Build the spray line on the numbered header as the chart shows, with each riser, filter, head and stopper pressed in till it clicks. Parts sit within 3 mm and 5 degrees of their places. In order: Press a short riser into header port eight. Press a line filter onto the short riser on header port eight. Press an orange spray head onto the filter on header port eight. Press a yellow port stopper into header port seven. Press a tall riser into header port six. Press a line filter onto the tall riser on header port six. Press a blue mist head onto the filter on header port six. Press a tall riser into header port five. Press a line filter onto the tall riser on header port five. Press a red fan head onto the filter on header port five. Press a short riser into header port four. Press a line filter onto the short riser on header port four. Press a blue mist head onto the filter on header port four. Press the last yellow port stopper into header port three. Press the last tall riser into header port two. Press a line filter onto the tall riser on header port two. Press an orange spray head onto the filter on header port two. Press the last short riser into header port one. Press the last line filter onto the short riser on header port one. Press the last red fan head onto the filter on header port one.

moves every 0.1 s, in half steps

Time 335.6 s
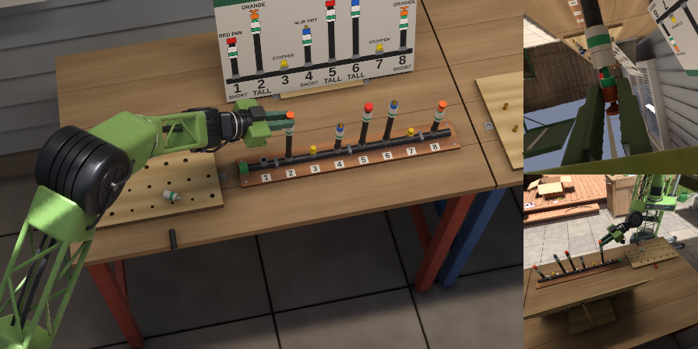C560 R516881514587536535463500593015e420779418

R500512500
R502514500
R502516500
R500518500
R502522500
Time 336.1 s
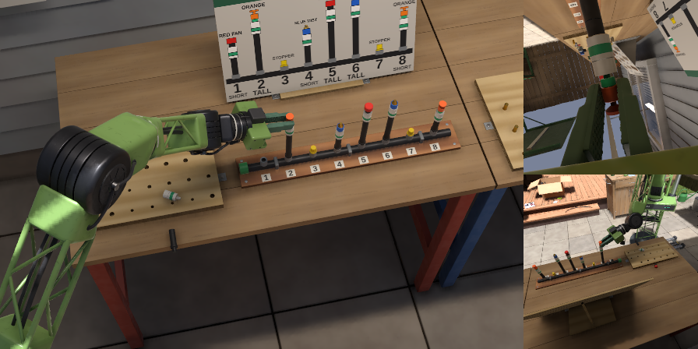C560 R515882514587535535463500593015e420780419

R502526500
R502524500
R502502502498500502500
hold
R502502500
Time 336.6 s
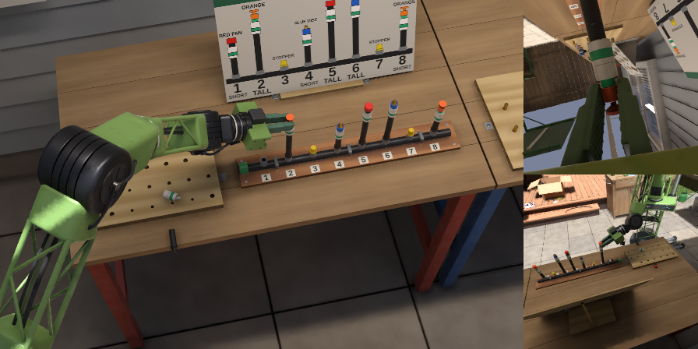C560 R515883514587536535463500593015e420780419

hold
hold
hold
R502502500500500500517
hold
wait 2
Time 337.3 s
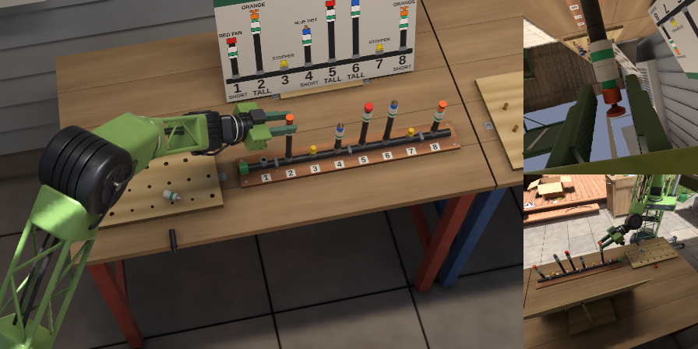C560 R516884514587536535463500593032e421780419

R494498496
R475490489
R459484484498500502500
R449484479496496504500
R443496473494488506500
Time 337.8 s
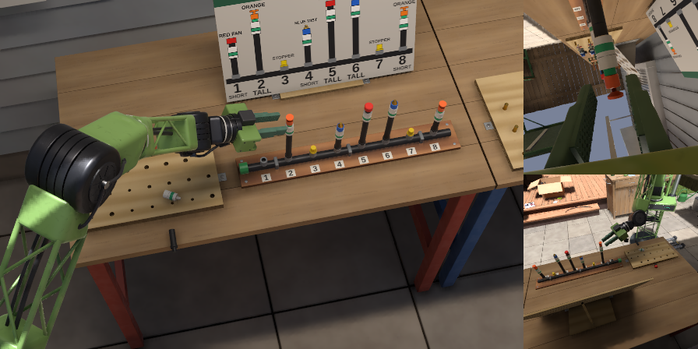C560 R508881510586537535461501592032e416774417

R434514461487476513500
R432532453479466521500
R437542449475460525500
R441550451473458527500
R443552451471460528500
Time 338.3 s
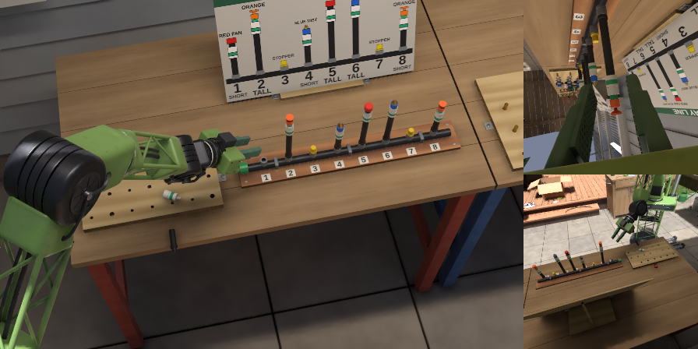C560 R490889498563559550434507575032e414761404

R443550451469460528500
R443550449467460526500
R451546452469466524500
R468528472479480515500
R487512487488490507500
